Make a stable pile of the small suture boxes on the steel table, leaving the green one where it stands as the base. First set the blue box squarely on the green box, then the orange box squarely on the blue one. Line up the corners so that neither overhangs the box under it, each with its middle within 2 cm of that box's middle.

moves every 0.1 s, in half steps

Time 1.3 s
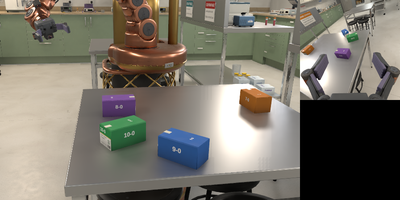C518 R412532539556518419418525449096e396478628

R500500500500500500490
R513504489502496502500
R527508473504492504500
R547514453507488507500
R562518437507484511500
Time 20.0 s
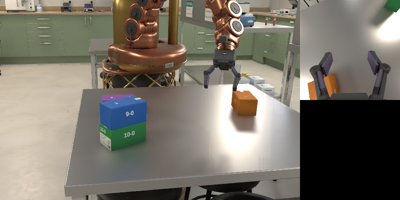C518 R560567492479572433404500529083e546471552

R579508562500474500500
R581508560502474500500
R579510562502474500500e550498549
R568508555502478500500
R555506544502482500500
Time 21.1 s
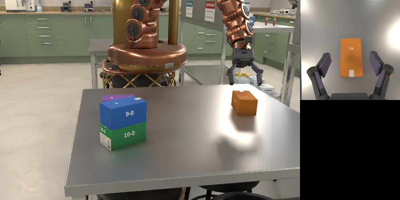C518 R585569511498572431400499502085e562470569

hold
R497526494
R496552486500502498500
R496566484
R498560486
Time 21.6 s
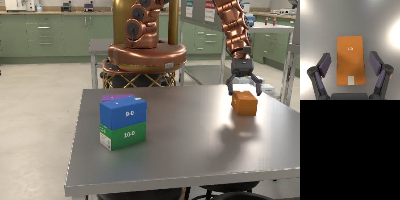C518 R584580509498572431400500504085e565478566

R499550490
R499532492500500500500
R498516496
hold
hold
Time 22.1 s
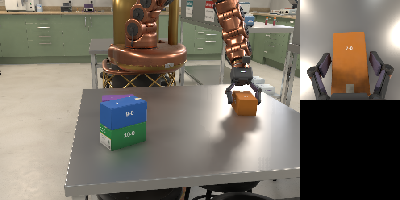C518 R584586507498572431400500504085e567485563

R500500502500500500474
hold
R500500500
hold
hold
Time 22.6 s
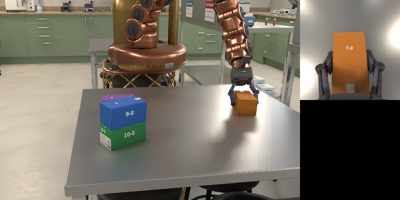C518 R584586507497572431400500504062e567485563

hold
hold
hold
R500482500500500500497
R496466496
R476458485500508500500
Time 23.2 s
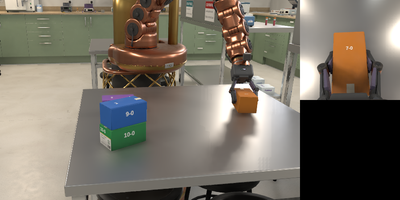C518 R584582507498572430400500504061e565482563

R452462469500518500500e470470481
R433466455500524500500e461474470
R420472446500528500500
R411476441500530500500
R411476441500532500500
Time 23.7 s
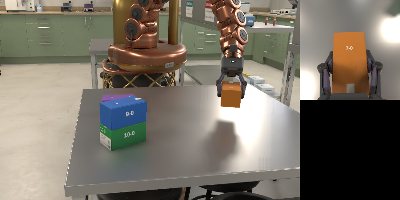C518 R566574495483572433403500525061e554476555

R413476443500532500500
R415476445498530502500
R412474445498530502500
R412470445498532502500
R415468445498530500500
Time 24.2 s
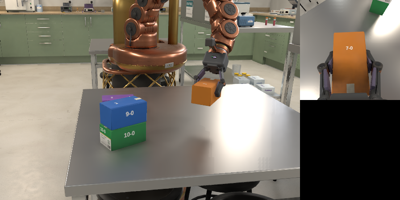C518 R543567480465572440414500551061e540474545

R418468447500528500500
R416464447498526502500
R416464449498524502500
R418462447498524500500
R418462447498522500500
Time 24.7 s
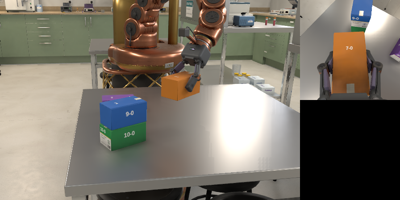C518 R520558467452573451428500570061e529473538

R418462447498520502500
R418464447498518502500
R429470454498514502500
R441476460498510502500
R457484471498506502500
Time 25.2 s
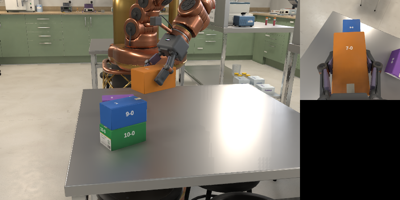C518 R500550454445573459440500580061e524475531

R472490479498504502500
R487494489
hold
hold
hold
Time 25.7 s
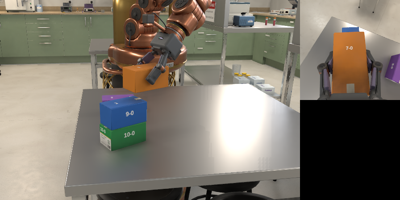C518 R497549451444572459441500581061e523476529

R483498488
R463500476
R444506466
R438514463
R448524467
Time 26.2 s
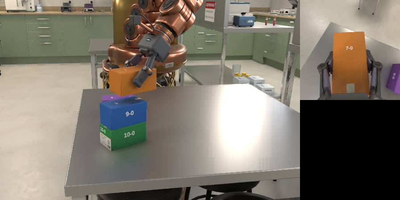C518 R486551445444572460441499581061e519480525

R467528477
R487528489
R496522496
R500512500
R500508500500500500524
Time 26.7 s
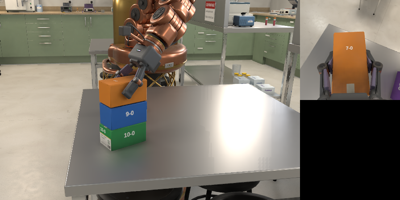C518 R482556442444572459441500581061e518485522

hold
hold
hold
hold
hold
